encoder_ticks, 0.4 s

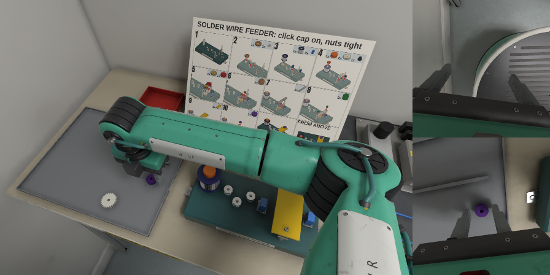R joints 74 15 -90 99 -106 88 -89, 506 32 892, 0 0 -100, -11 -99 0, 41. L joints -32 8 -10 85 0 -43 1, 185 247 432, 16 -1 -99, -20 -98 -2, 110. Torso joints 668. Camera 262 -185 1434, 58 16 -80, 22 -97 -3
2889,2219,1022,3171,842,3048,1030,41,1684,2142,1934,3016,2050,1557,2062,110,668

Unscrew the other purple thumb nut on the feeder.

2911,2234,1098,3208,878,3131,1507,43,1684,2142,1934,3016,2050,1557,2062,110,668
